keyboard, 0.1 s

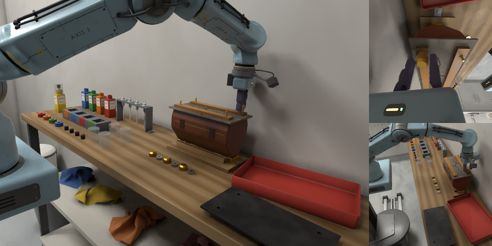R 176 164 770, -1 100 0, -48 0 -88, 33. Base. Camera 350, 1 28 96, 100 -5 0

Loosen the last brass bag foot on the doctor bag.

> a2 w2 e11
